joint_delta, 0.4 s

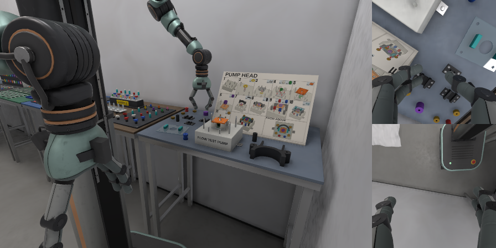R joints -44 19 125 14 -80 -79, 182 -289 138, 0 0 -100, 0 100 0, 126, tips 0 -75 146, 12 74 147, -12 74 147. L joints -51 59 106 46 -48 35, 176 463 107, 0 -1 -100, -95 -30 0, 37, tips 0 27 145, 12 -27 146, -12 -27 147. Torso joints 945. Base. Camera 392 -471 374, -29 89 -35, 95 30 -2

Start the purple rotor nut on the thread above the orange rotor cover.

R500500500499500500500 L522498347624574458501t500501500i500500500m500499500 B500500500
